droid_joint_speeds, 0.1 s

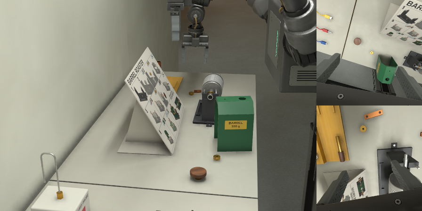R joints 125 42 -123 132 -68 11 83, 421 -291 192, 4 -2 -100, -100 -3 -4, 84. L joints 156 25 -139 94 -78 56 139, 474 305 458, 0 0 -100, 0 -100 0, 110. Torso joints 837. Base. Camera 422 1604 754, 8 -92 -38, -100 -8 -3

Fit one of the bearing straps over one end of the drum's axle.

[-0.01, 0.68, -0.33, -0.13, -0.12, -0.14, -0.90, 0.24, -0.01, -0.01, 0.00, -0.02, 0.00, 0.01, -0.01, 0.00, -0.001, 0.000, 0.000, 0.00]
